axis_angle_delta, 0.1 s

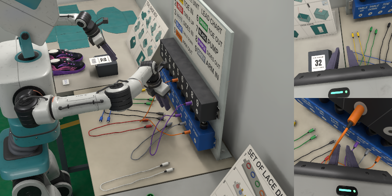R 613 -31 950, 34 15 -93, 42 -91 0, 22. L 464 361 1021, 50 -1 -86, -2 -100 0, 27. Base. Camera 144 -1413 2047, 22 78 -58, 96 -28 -2

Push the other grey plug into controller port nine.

right position: 0.0 0.3 -2.5; rotation: 0.75 -0.63 0.23 0.2
left position: 0.0 0.0 0.0
base: 0.0 0.0 0.0
